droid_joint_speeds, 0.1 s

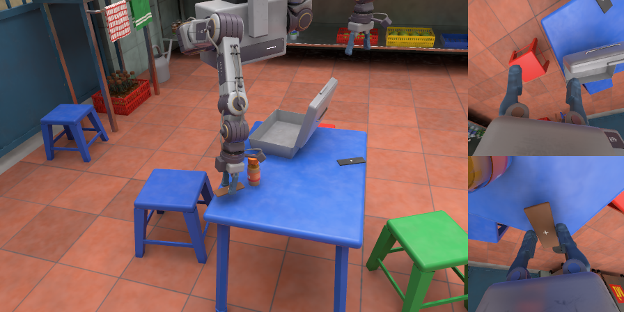R joints 113 0 -15 87 -4 -26 -90, 429 -329 508, -1 -18 -98, 100 -8 0, 30. L joints 169 -16 -26 123 -31 -50 1, 319 263 767, 0 0 -100, 0 -100 0, 72. Torso joints 162. Base. Camera 1209 -739 1178, -74 41 -54, 51 86 -5

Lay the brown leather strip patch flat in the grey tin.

[0.02, 0.00, -0.01, 0.01, 0.00, 0.00, 0.00, 0.65, 0.00, 0.00, 0.00, 0.00, 0.00, 0.00, 0.00, 0.00, 0.000, 0.000, 0.000, 0.00]
